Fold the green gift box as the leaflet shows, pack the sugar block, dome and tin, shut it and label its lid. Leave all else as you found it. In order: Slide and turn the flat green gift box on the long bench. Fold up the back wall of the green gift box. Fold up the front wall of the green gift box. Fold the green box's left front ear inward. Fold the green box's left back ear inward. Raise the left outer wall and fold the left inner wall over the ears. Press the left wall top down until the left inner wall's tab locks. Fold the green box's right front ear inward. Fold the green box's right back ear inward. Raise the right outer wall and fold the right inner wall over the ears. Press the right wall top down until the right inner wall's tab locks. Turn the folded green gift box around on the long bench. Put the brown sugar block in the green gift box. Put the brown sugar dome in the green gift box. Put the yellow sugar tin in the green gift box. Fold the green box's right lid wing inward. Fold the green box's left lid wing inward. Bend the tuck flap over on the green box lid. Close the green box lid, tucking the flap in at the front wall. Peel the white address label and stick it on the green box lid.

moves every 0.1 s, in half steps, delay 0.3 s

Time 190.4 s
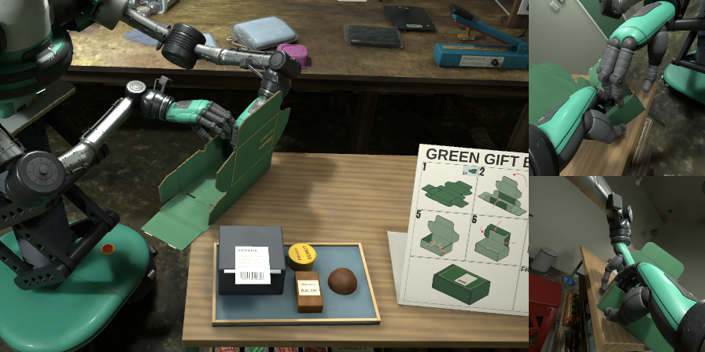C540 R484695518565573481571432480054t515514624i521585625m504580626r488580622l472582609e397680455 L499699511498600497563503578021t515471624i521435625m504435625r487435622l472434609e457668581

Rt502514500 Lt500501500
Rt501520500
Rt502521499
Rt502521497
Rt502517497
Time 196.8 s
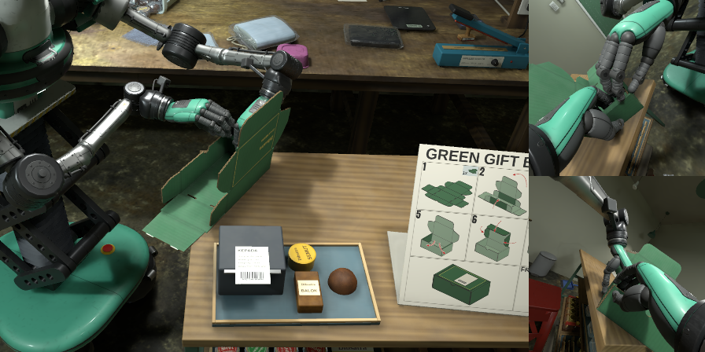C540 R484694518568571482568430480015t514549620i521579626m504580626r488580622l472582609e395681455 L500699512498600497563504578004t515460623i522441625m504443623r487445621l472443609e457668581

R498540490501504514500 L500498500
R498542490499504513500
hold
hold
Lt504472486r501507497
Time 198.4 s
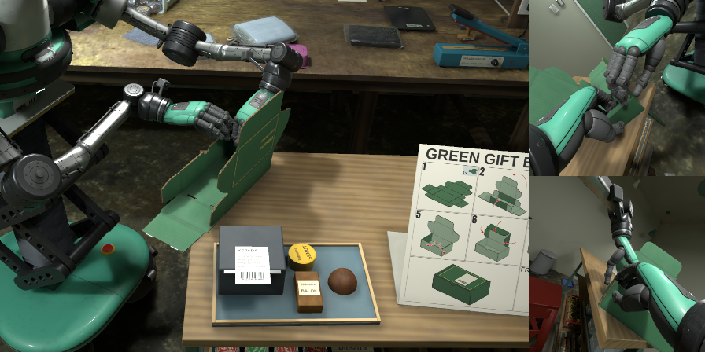C540 R483696518567572482569430480020t514549621i523588625m504580626r488580622l472582609e395682455 L500694513498600497564503577017t514467623i522435625m504436624r487439621l472436609e457666581

L503456524496460520500m500498500r500493500
L509474526497460521500
L520502528496460523500
L535528530495462524500
L545550534493462526500
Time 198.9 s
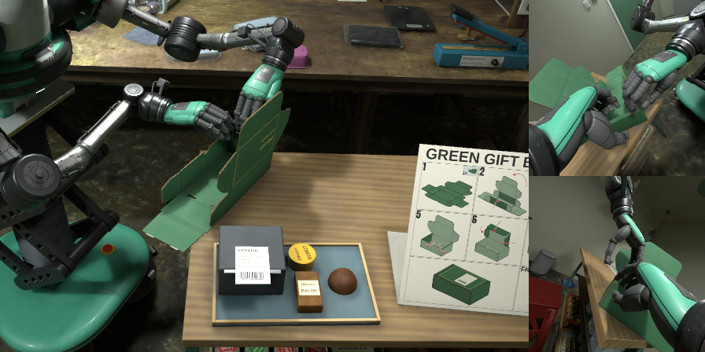C540 R483696518567572482569430480020t514549621i523588625m504580626r488580622l472582609e395682455 L500681518486599492541513590050t515485624i522420625m504421625r488421622l472419610e458666586

L551558533495462527500
L547556522496464526500
L544546504495464524500
L547536480496462523500
L553528461496462523500
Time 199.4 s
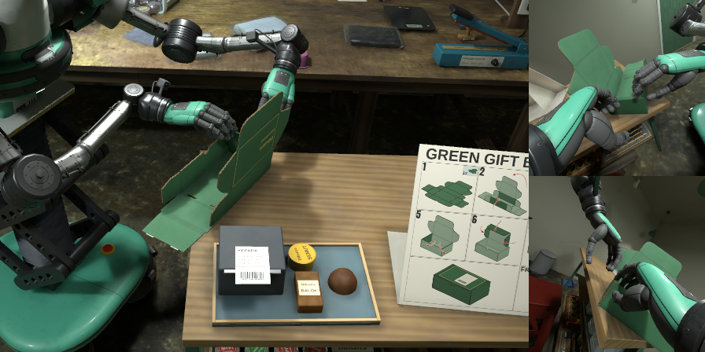C540 R483696518567572482569430480020t514549621i523588625m504580626r488580622l472582609e395682455 L508689526469593479504523597050t515486624i522420625m504421625r488421622l472419610e455670592

L552522447495462524500
L543518442495464524500
L523510449497470524500
L501504459499478523500
L483498461499484523500
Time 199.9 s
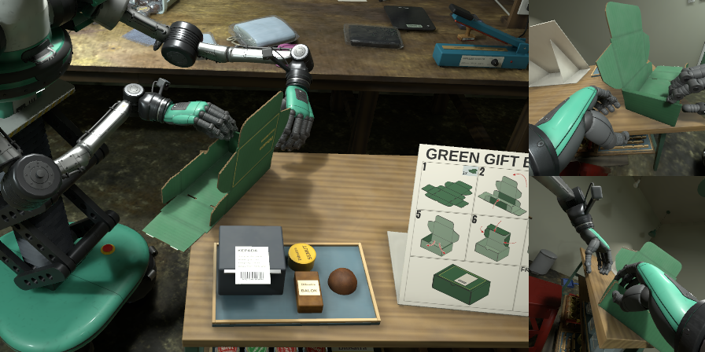C540 R483696518567572482569430480020t514549621i523588625m504580626r488580622l472582609e395682455 L519696518458583462466525591050t515486624i522420625m504421625r488421622l472419610e455670587

L476496461500488524500
L479496469502490523500
L485500481501492520500
L488502495499496513500
L490502502
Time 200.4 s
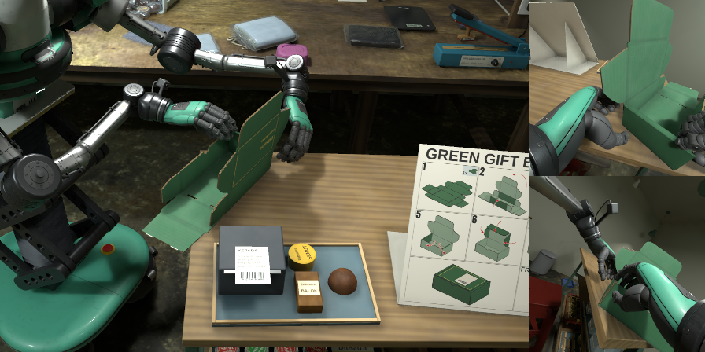C540 R483696518567572482569430480020t514549621i523588625m504580626r488580622l472582609e395682455 L516695507449572454447516583050t515486624i522420625m504421625r488421622l472419610e454673583

L489504506
L488504508
L492504506
Li499501500
hold
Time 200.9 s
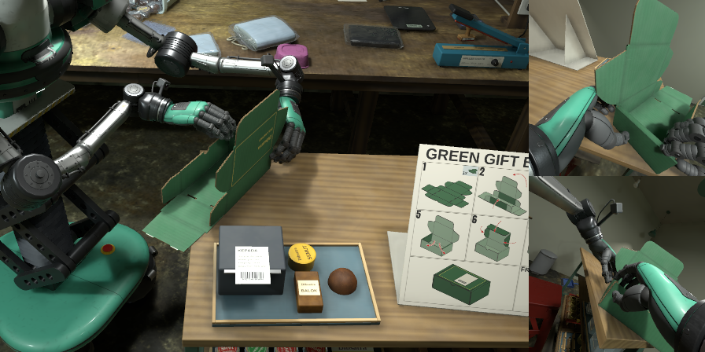C540 R483696518567572482569430480020t514549621i523588625m504580626r488580622l472582609e395682455 L511694507445569452444512582050t515486624i522420625m504421625r488421622l472419610e451676584

Li500503500
hold
Li500504500
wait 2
R506538484 Li500504500
R504538483
Li500505500
R505538485501504514500 L505506497
L518506489
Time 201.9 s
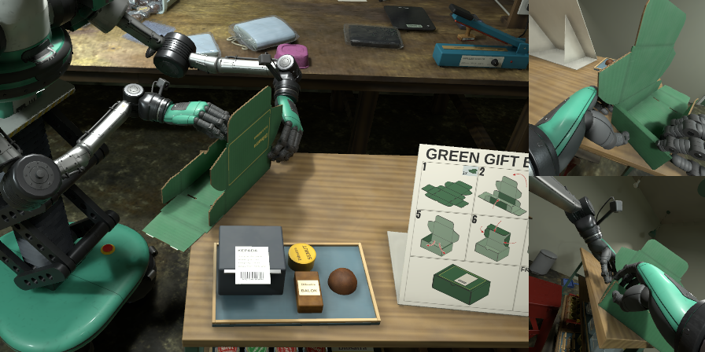C540 R483696518567572482569430480020t514549621i523588625m504580626r488580622l472582609e395682455 L510694508445569452444512582051t515486624i521419625m504421625r488421622l472419610e450677586

L529504482i500505500
L527502487501502493500i500502500
L523504498500506484500i500498500
L522506511500508482500i500497500
L527508521500508479500i500497500
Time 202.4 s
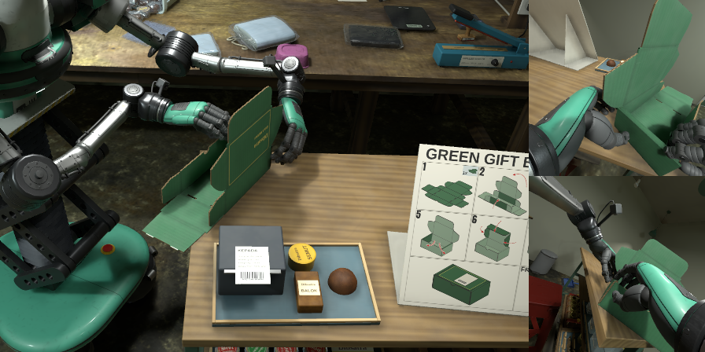C540 R483696518567572482569431480020t514549621i523588625m504580626r488580622l472582609e394682455 L513694506445569453444512582048t515486624i521424625m504421625r488421622l472419610e452675583

L529510531500508479500
L529512536500508482500
L522508524501504487500
hold
L504506498
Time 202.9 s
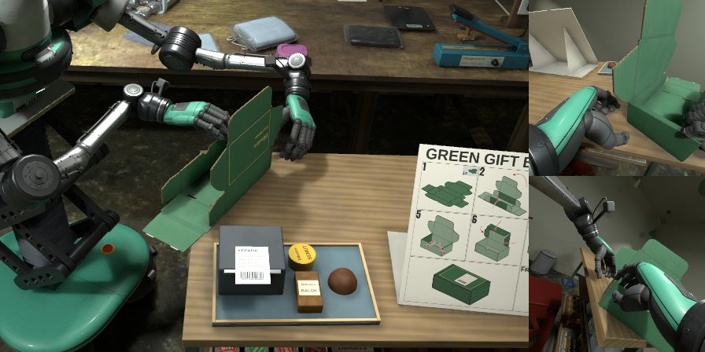C540 R483696518567572482569431480020t514549621i523589625m504580626r488580622l472582609e394682455 L519696511455578456453522586050t515486624i521421625m504421625r488421622l472419610e454672583

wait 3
L505504497
L508506497
L507506495
hold
hold
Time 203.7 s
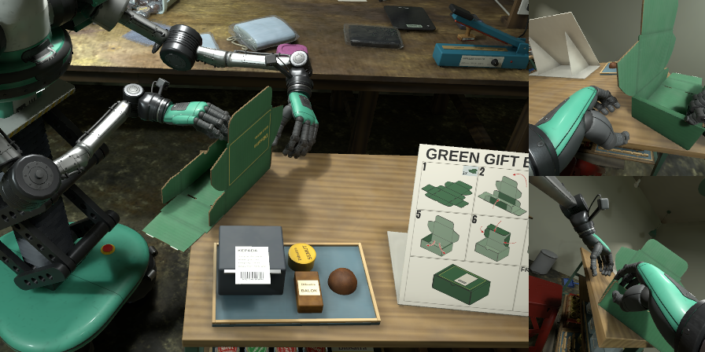C540 R483696518567572482569431480020t514549621i523589625m504580626r488580622l472582609e394682455 L521697514458580456455523586050t515486624i521421625m504421625r488421622l472419610e455671584

L502504501500504500500
L489500525502516491500
L474496549504528483500
L466490555507534477500e495504546
L465486544507538477500
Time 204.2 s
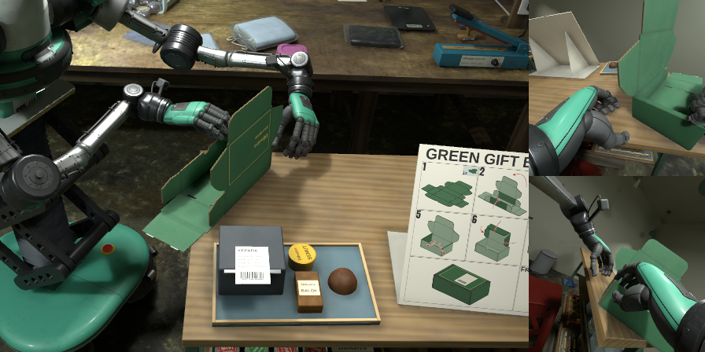C540 R483696518567572482569431480020t514549621i523589625m504580626r488580622l472582609e394682455 L521697514458580457456524587050t515486624i521421625m504421625r488421622l472419610e455670583

L466482526507538477500
L470476511506538478500
L467464495506538478500
L463452478504538477500
L459450467505538476500
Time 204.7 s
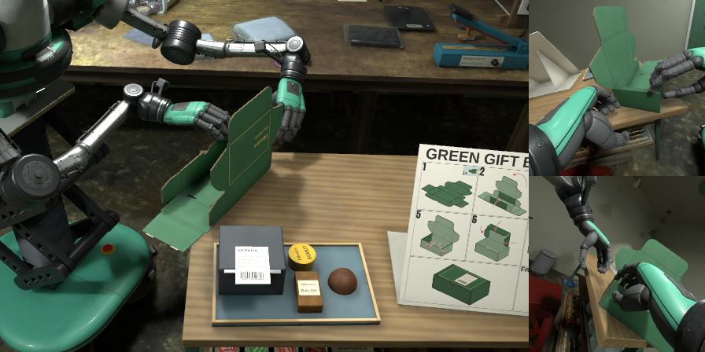C540 R483696518567572482569431480020t514549621i523589625m504580626r488580622l472582609e394682455 L512694526464589473487525596050t515486624i521421625m504421625r488421622l472419610e454671592

L462454462507536477500
L470472461506536478500
L480494462506538478500
L495522464506538478500
L503542463506538481500
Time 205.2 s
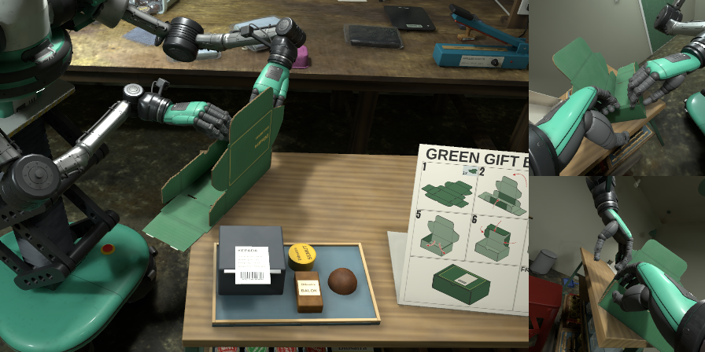C540 R483696518567572482569431480020t514549621i523589625m504580626r488580622l472582609e394682455 L502682521479597487525518595050t515486624i521421625m504421625r488421622l472419610e456668590

L508552470506532484500
L507550480503524487500
L505548491501514493500
L504546495
L504544495
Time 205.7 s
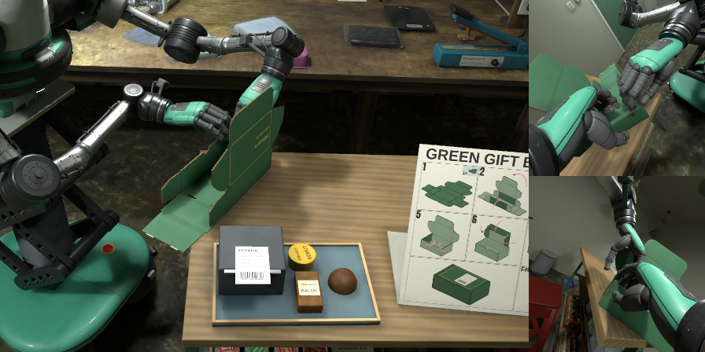C540 R483696518567572482569431480020t514549621i523589625m504580626r488580622l472582609e394682455 L500687513495600496557506582050t515486624i521421625m504421625r488421622l472419610e458665581

L503540497
L503526497
hold
hold
hold
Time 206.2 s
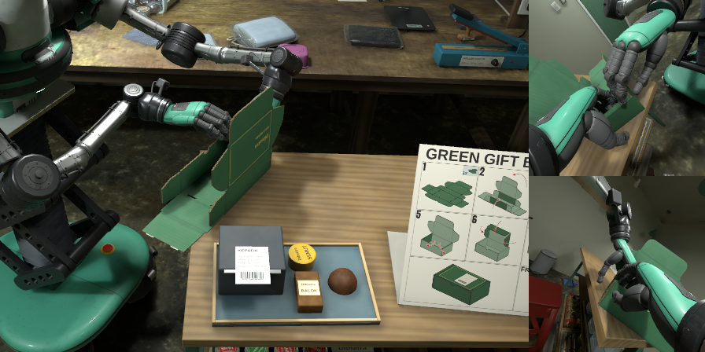C540 R483696518567572482569431480020t514549621i523589625m504580626r488580622l472582609e394682455 L500698512498600497562504578050t515486624i521421625m504421625r488421622l472419610e457667580

Lt500495500i500505500m500504500r500505500l500503500
hold
Lt500495500i500505500m500504500r500505500l500503500
Lt500496500i500505500m500504500r500505500l500503500
Lt500496500i500505500m500504500r500505500l500503500
Lt500496500i500505500m500504500r500505500l500503500
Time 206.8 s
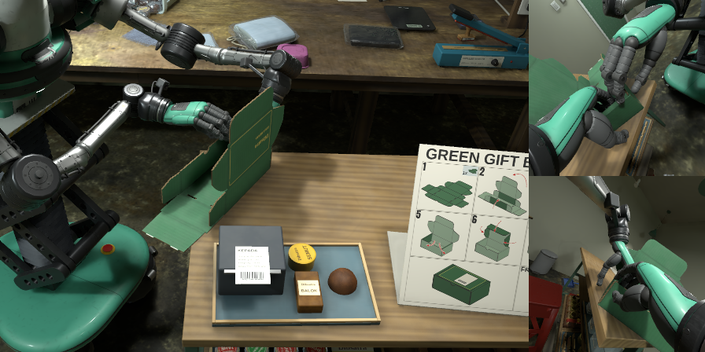C540 R483696518567572482569431480020t514549621i523589625m504580626r488580622l472582609e394682455 L500699512498600497562504578042t515482624i521425625m504425625r488425622l472421610e457668580

Lt500496500i500505500m500504500r500505500l500503500
Lt499496500i500505500m500504500r500505500l500503500
Lt499496500i500505500m500504500r500505500l500504500
Lt500496500i500506500m500504500r500505500l500504500
Lt500496500i500506500m500504501r500505500l500504500
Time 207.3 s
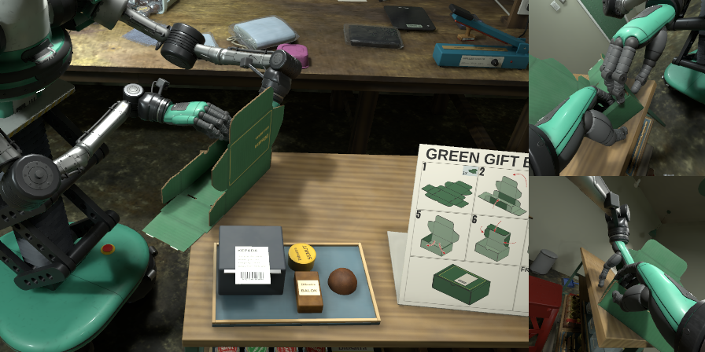C540 R483696518567572482569431480020t514549621i523589625m504580626r488580622l472582609e394682455 L500699512498600497562504578029t516476624i521433626m504431625r488433622l472426610e457668580

Lt500495500i500506500m500504501r500505500l500505500
Lt500496500i500502500m500505500r500505500l500505500
Lt500496500m500506500r500505500l500506500
Lt500495500i500500499m500506499r500505500l500506500
Lt500495500m500505500r500505500l500506500
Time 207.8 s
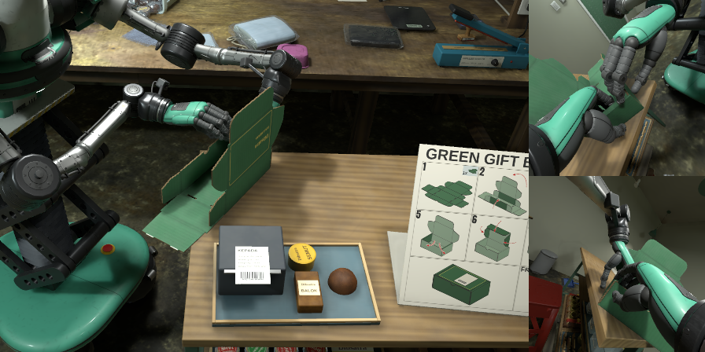C540 R483696518567572482569431480020t514549621i523589625m504580626r488580622l472582609e394682455 L500699512498600497562504578016t515470624i521440626m504437626r488441622l472433610e457668580

Lt500495500m500505500r500501500l500506500
L506504500t500495500m500500499l500506499
Lt500493498i500503499m500503498r500503499
Lt502480492i500510497m500507497r501504498
Lt504469484i499517493m501512495r501507497
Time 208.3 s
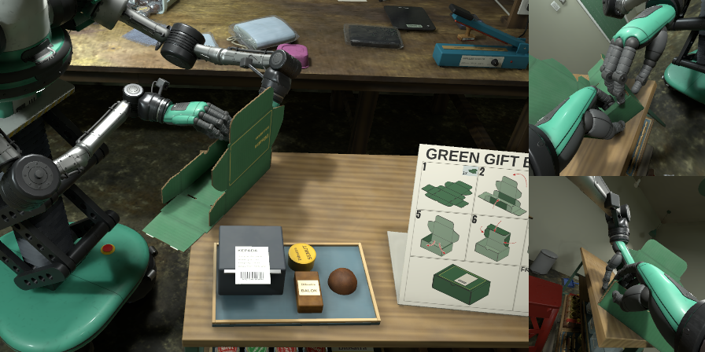C540 R483696518567572482569431480020t514549621i523589625m504580626r488580622l472582609e394682455 L500699512498600497562504578007t515464625i521440625m504443626r487445622l472442610e457668580

Lt505467481i499519492m501512494r501507497
Lt504467482i499519492m501513494l500501500
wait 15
R504526490
R502514494
R503502497e509494502
R498496499
R494498495
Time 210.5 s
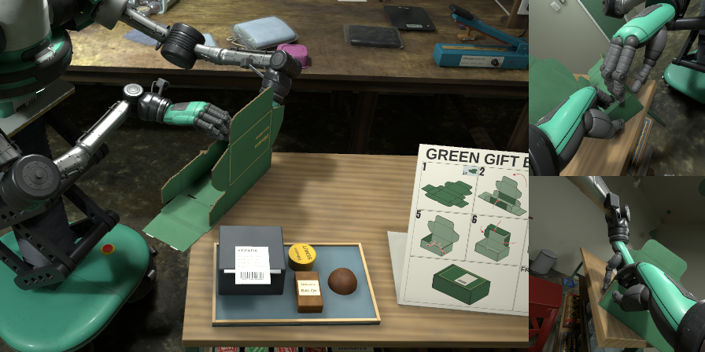C540 R483696518566572482570431480020t514549621i523588625m504580626r488580622l472582609e394682455 L500699512498600497562504578003t516461624i522442625m505444626r487446622l472446609e457668580

R491502492
hold
hold
R497510495
hold
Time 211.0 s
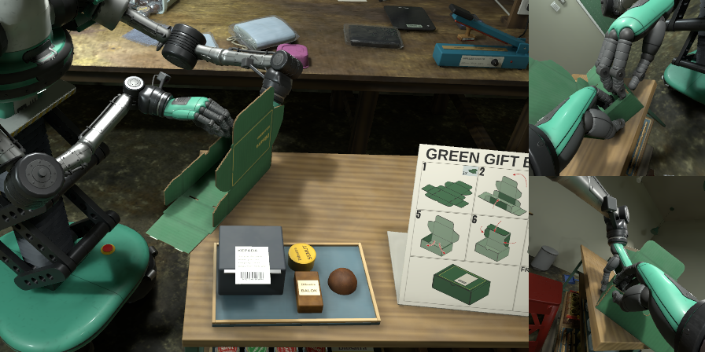C540 R483693517564575481572434479015t514549621i522577626m504580626r488580622l472582609e396681455 L500699512497600497562504578003t517461624i523442625m505444626r488446622l472446609e457668580

R498508496t500483504i499493500m500491500r500491500l500491500
R501496498t501468504i499498500m500496500r500496500l500496500 Li497520491
R506486500t501468503i499501500m500502500r500502500l500502500
R510490498i499501499
R511504496i500503500
R508508497
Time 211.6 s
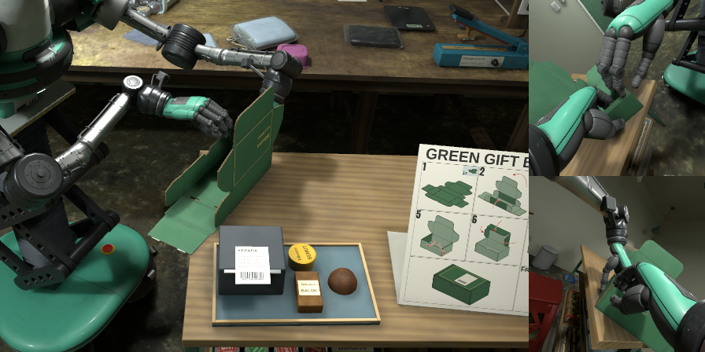C540 R483692517563576481573434479027t515534624i522577626m504574626r488574622l472576609e396681455 L500699512497600497562504578003t517461624i521442625m505444626r488447622l472446609e457668580

hold
R500500500 Lt502468483m500512494
hold
hold
L500502500500504500500
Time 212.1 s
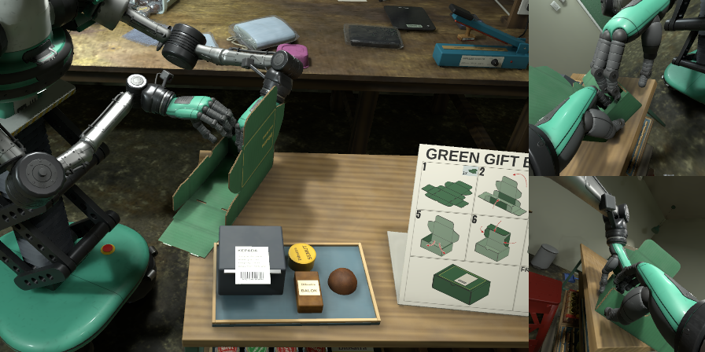C540 R485692517562576481573435479050t515514625i521579626m504579626r488580622l472582609e396680455 L501699512497600497562504578002t516461624i517442625m504445625r488448621l472446609e457668580

L500502500500508500500
L500502500500510500500t501468483
L500502500500512500500
L500502500500512500500
L500500500500512500500t500468483i503521491r500501500
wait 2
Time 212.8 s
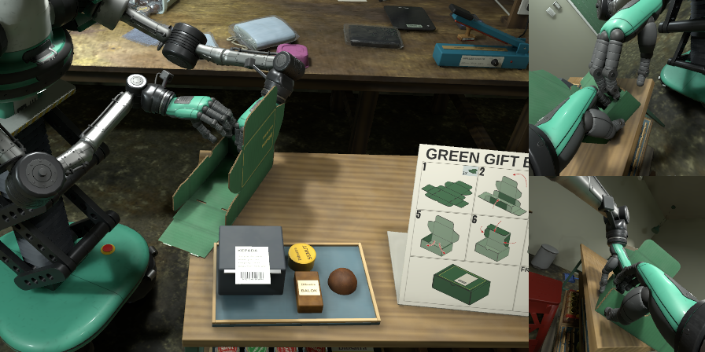C540 R485692517562576481573435479050t515514625i521579626m504579626r488580622l472582609e396680455 L501699512497600497568504574002t516460624i516442625m504445625r488449620l472446609e457666579

L500502500i498519492r501503499
Rm500500499
hold
Lt499467483i501520491r500503499
hold
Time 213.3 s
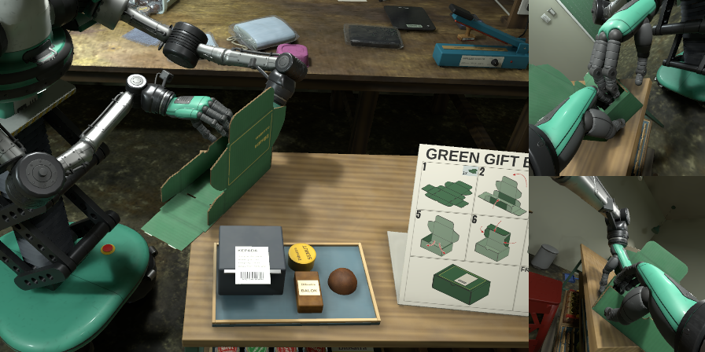C540 R484692517562576481573435479050t515514625i521579626m504579626r488580622l472582609e396680455 L501699512497600497571504570003t517461624i521442625m505445625r488448621l472446609e458665577

R500506500
R500512500m500501500 Lt499468483i504521490
R500514500
R498516499
R498518499
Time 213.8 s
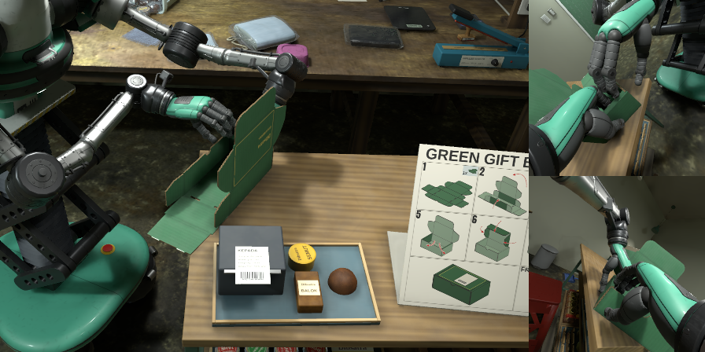C540 R484692517562576481573435479050t515514625i521579626m504579625r488580622l472582609e396680455 L501699512497600497571504570002t516461624i516442625m504445625r488449621l472446609e458665577

R500522497i500496500
R501524496i500493500 L500504500
R502526494i500491500e498500496 L500508500
R502530494i499488500e498500496 L503510500t498467483i503522490
R504532493i499485500 L503512500
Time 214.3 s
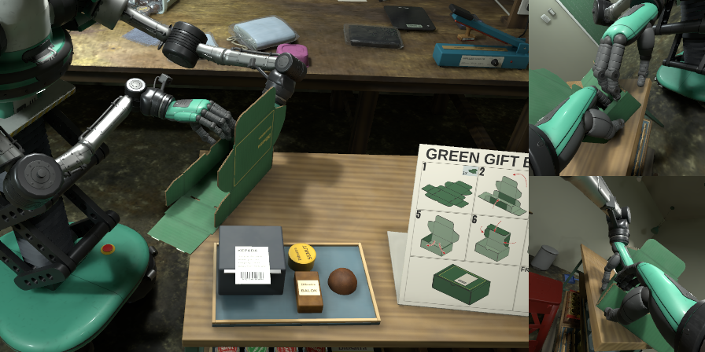C540 R484694517564575481572434479054t515514625i521586625m504580625r488580622l472582609e395681455 L500699512497600497571504570002t516461624i516442624m504445625r488449621l472446609e458665577

Ri499483500 Li501521491
R505528491i499479500 Lt496467482i498518492r500501500
Ri499477499 Li495515494
Ri498475499
Ri498473498 Li497519491r500499500
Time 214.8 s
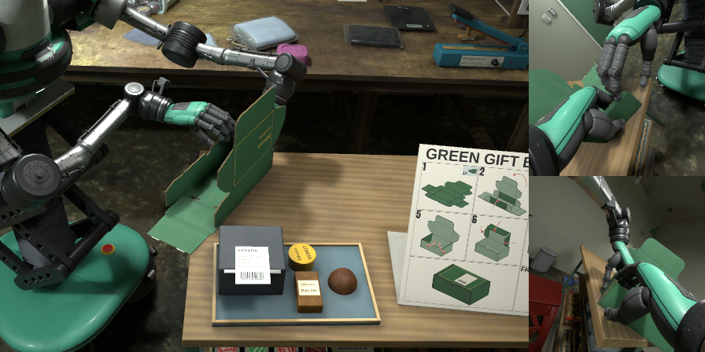C540 R483696517565573482570432479057t515514625i522591625m504580625r488580622l472582609e395681455 L501699511498600497571504570003t517462624i525442625m504446625r488450621l472446609e458665577

Ri498471498 L500512500
Ri498469497 Lt498468483i498521491r500502499
Ri498467497 Lr501504499
Ri498466496 Lt497471485i500519492m500510495r501503499
Ri498465495 Lt496477490i503517493m500508496r500501500
Ri498464494 Lt495481492i504514495m501507497r500499500
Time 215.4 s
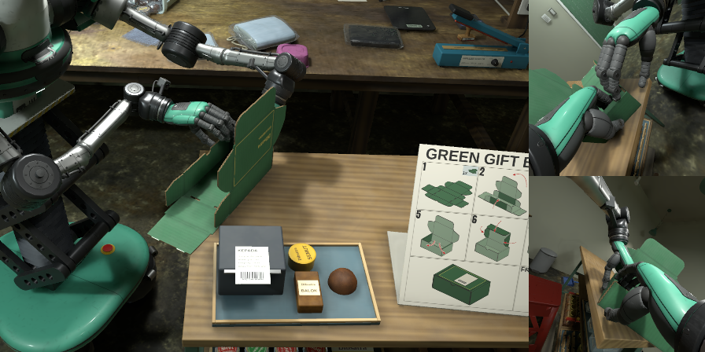C540 R484695517566573481570432479056t515514625i522589625m504580625r488580622l472582609e395681455 L500699512498600497571504570003t515461624i520441625m504445625r487448622l472446609e458665577

Ri498463494 Lt495484493i502512496m501506497
L503512500t495485495i501510497m501505498
Ri498463493 Lt495487495i500508497r500502499
Lt496488495m501504498
Lt496489496
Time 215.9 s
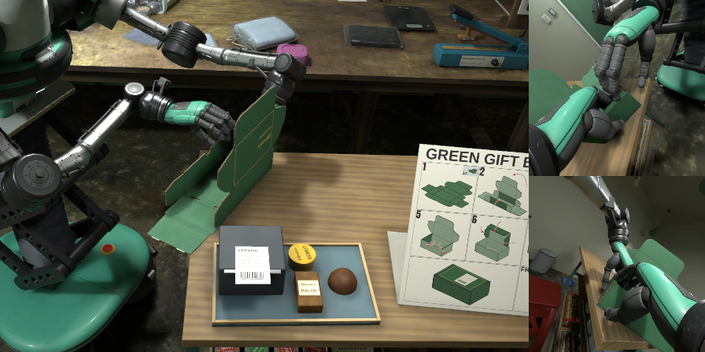C540 R484695517566573481570431479055t515514625i522587625m504580625r488580622l472582609e395681455 L500699512498600497571504570004t515462624i521441625m504445625r488448622l472446609e458665577

Ri498463492 Li500507498
hold
Lt496489497
Lt496490497m500504499
R501536493
R501540493
R501542493
R501546493i497463492 Lm500503498
R502548494
R501550493i498462492
R501550490
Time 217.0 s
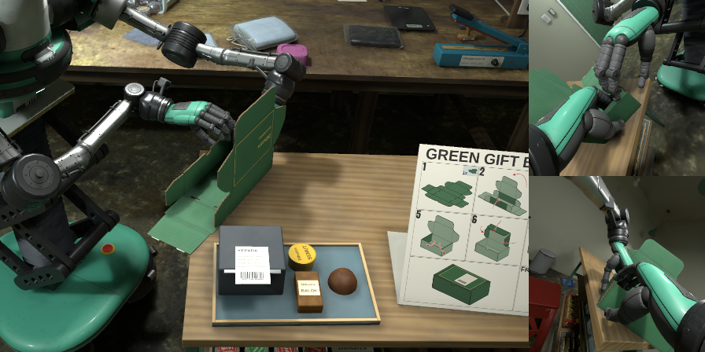C540 R484695517567572481569431479054t515514625i522586625m504580625r488580622l472582609e395681455 L500699512498600497571504570005t515462624i521441625m504445625r487449621l472446609e458665577

R502550489
R504550490
hold
hold
hold
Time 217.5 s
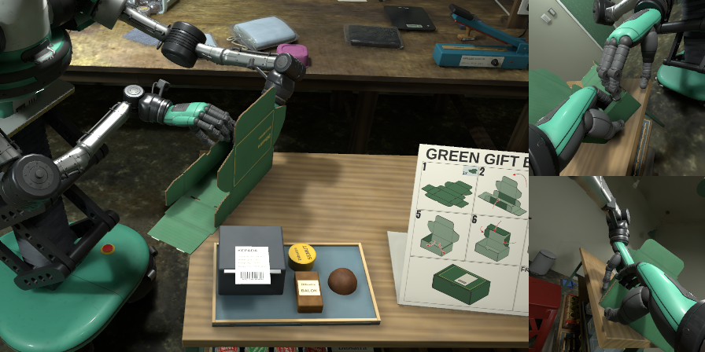C540 R484696518568571482569430480057t515514625i520591624m504580625r488580622l472582609e394682455 L500699512498600497571504570005t515462624i521441625m503445625r487449621l472446609e458665577

hold
R506534490i500457493
R508520491 L503510500
R508508494
R505502497 L503508500
R503496497e507490498 Li499508497m501503499
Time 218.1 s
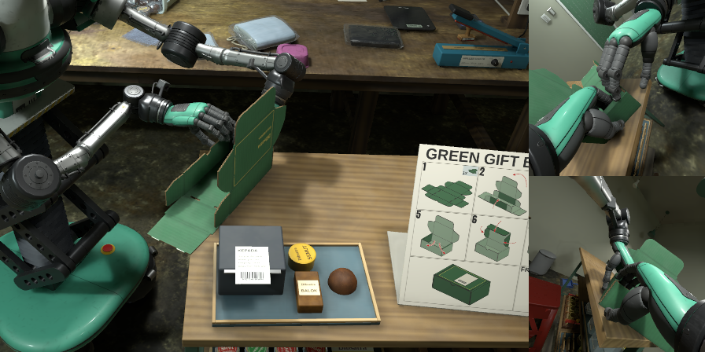C540 R484696517567572481569430480056t515514625i521590624m504580625r488580622l472582609e394682455 L500699512498600497571504570005t515462624i521441625m503445625r487449621l472446609e458665577

R498490496e507490495
R492492491m500500501e501494490
R489500485i499481494
R490514484i499488496
R492524488i500503501
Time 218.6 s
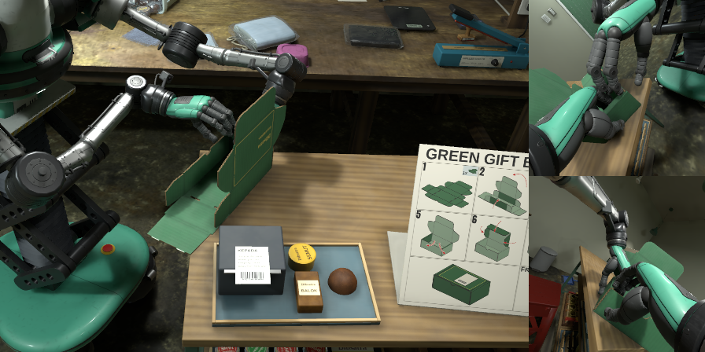C540 R485691517564575481572433479044t515514625i521566623m504579625r488580622l472582609e397680455 L500699512497600497571504570005t515462624i521441625m504445625r487449621l472446609e458665577

R494536492i500508503
R497540492i500509503
R501538493i500509503
R505534494i500506502 L503508500
R504524498i500502501
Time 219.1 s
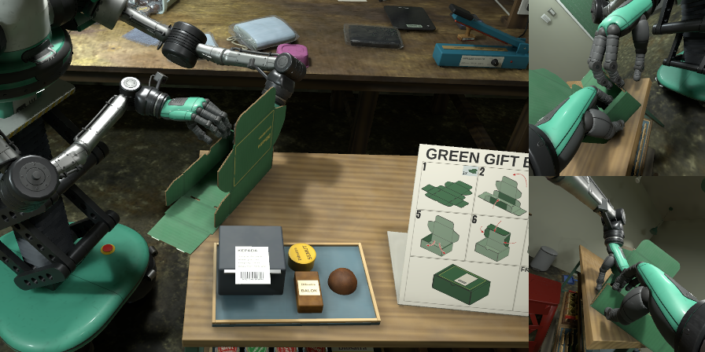C540 R481692515564574482571433479044t515514625i520566623m504579626r488580622l472582609e394681453 L500699512498600497571504570005t515462624i521441625m504445625r487449621l472446609e458665577

R497506503i500502501
R495500503i500503500 Lt497490496m500502499
hold
Ri501502500
Ri500501500
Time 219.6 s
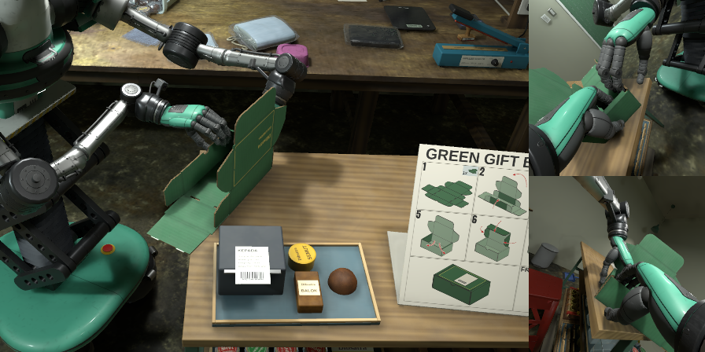C540 R481697515562576481573435479050t515514625i521578626m504579626r488580622l472582609e393682453 L501699512497600497571504570005t515462624i521441625m504445625r487449621l472446609e458665577

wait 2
R503486500
R503474500
R504472501e510488498
R506482502
R513494506
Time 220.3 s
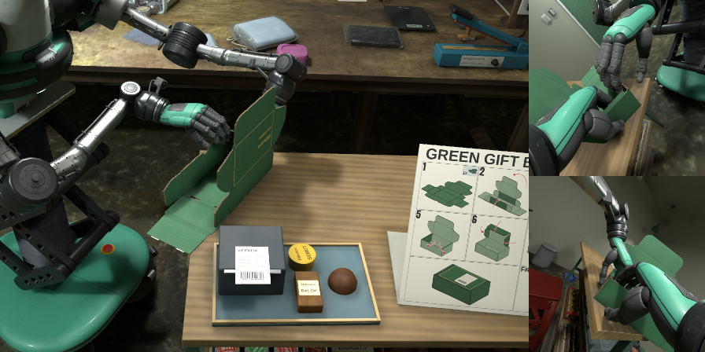C540 R481695515562576481573435479051t515514625i521579625m504579626r488580622l472582609e393682453 L501699512497600497571504570005t515462624i521441625m504444625r487449621l472446609e458665577

R518504507
R513506506
hold
hold
hold
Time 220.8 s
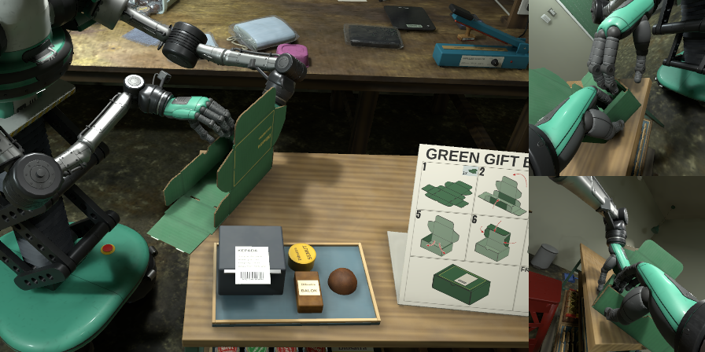C540 R484692516562576481573435479051t515514625i521579625m504579626r488580622l472582609e396680454 L501699512497600497571504570005t515462624i521441625m504444625r487449621l472446609e458665577

Rt502516500
Rt501520501
Rt501520500 Lm500502500
Rt502517498
hold
hold
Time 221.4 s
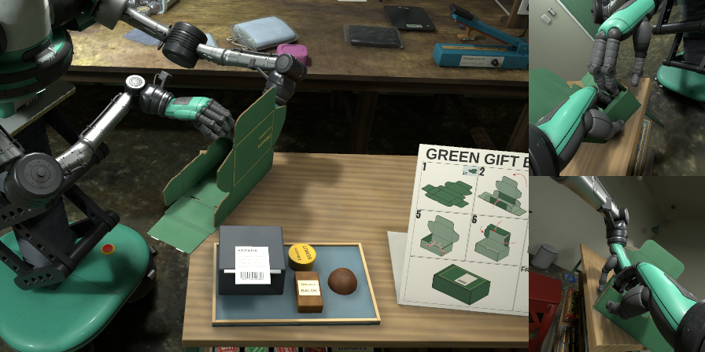C540 R484692516562576481573435479035t516529625i521579625m504579626r488580622l472582609e396680455 L501699512497600497571504570005t515462624i521441625m504444625r487449621l472446609e458665577

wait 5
R503500500
hold
hold
hold
R501502498498500496500
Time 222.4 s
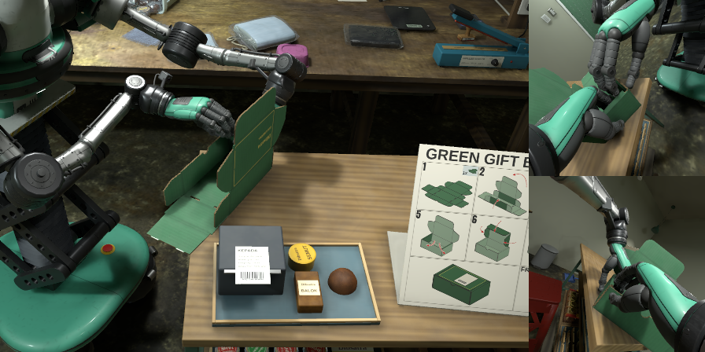C540 R484692516562576481573435479022t518543623i521579625m504579626r488580622l472582609e396680455 L501699512497600497571504570005t515462624i521441625m504444625r487449621l472446609e458665577

R503504500497500495500
R503504500495500493500
R503504500495500493500t499501500
R503504497495500493500t498503498
R503504497495500493500t498505497
Rt498504497 Lt498490497i500509497
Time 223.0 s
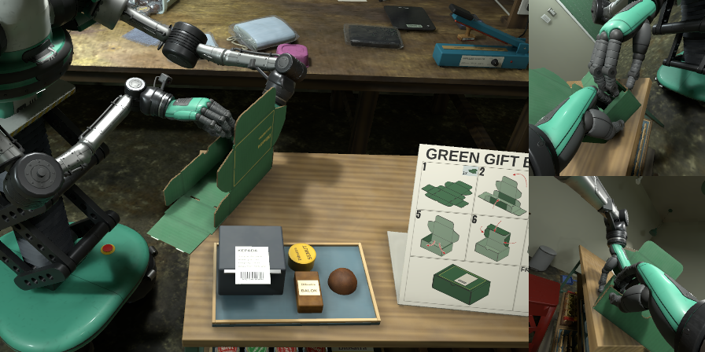C540 R484693516565573480571432480022t518543623i521579625m504579626r488580622l472582609e396680455 L501699512497600497571504570005t515462624i521441625m504444625r487449621l472446609e458665577

Rt498505497
Rt499506497
Rt499505497
Rt499504499
Rt498502500
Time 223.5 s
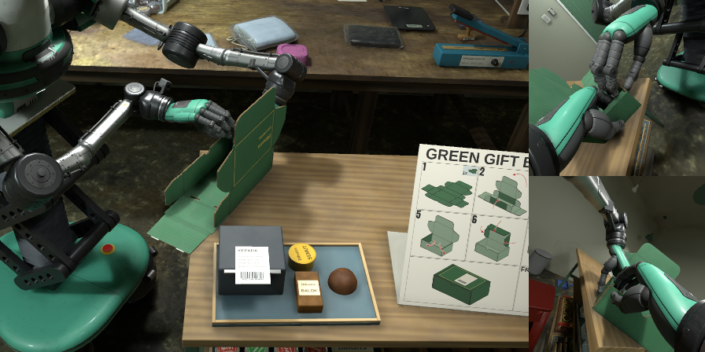C540 R485693516568570478567428482018t516546621i521579625m504579626r488580622l472582609e396681454 L501699512497600497571504570005t515462624i521441625m504444625r487449621l472446609e458665577

Rt498500502
Rt498497503
R500502500t497494503
R500502503t498492503
R499502504t498492501
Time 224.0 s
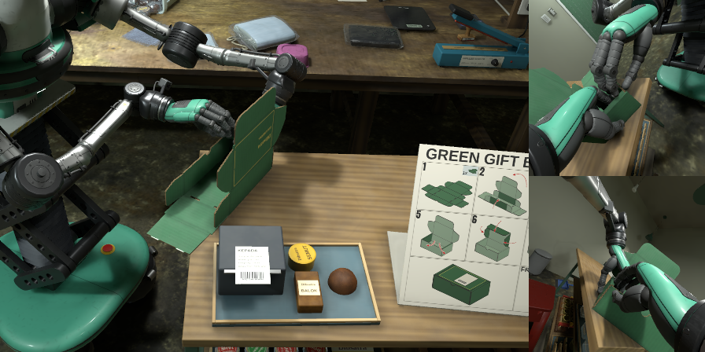C540 R484693516568570478567428482015t515549620i521579625m504579626r488580622l472582609e396681454 L501699512497600497571504570005t515462624i521441625m504444625r487449621l472446609e458665577

Rt503497501
Rt505501500
hold
hold
hold
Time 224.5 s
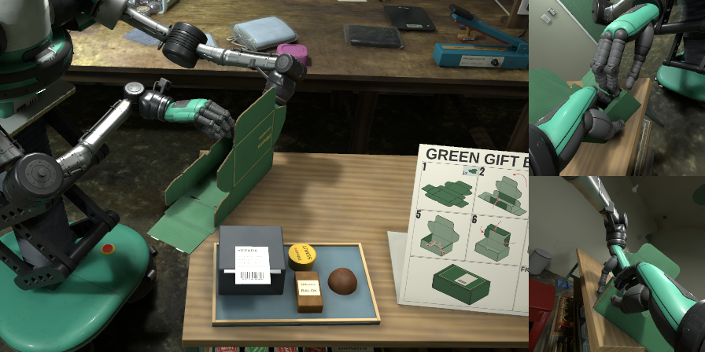C540 R484693516568570477567428482025t513540624i521580625m504579626r488580622l472582609e396681455 L501699512497600497571504570005t515462624i521441625m504444625r487449621l472446609e458665577

R497494495506500508500t498478501i500493500m500494500r500494500l500494500
R495492488510500516500t498473501i500499500m500500499r500499500l500499500
R493502486507500514500t498477500m500502500r500501499l500502500
R494516489503500505500e495500488
R495522493i500502500r500502500
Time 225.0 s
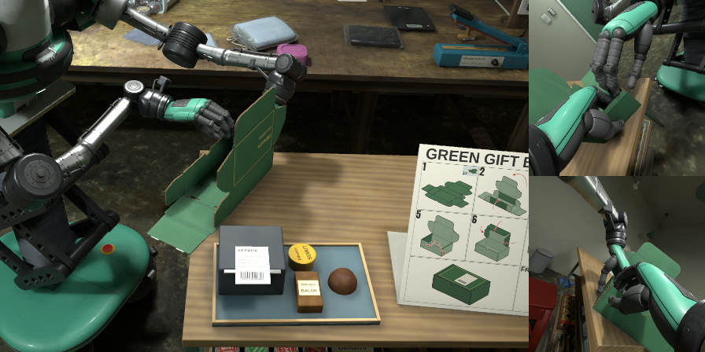C540 R484692516566573479570431480030t516531625i521576626m504576626r488577622l472578609e395681455 L501699512497600497571504570005t515462624i521441625m504444625r487449621l472446609e458665577

R498520499
R499512502
R497506503
hold
hold
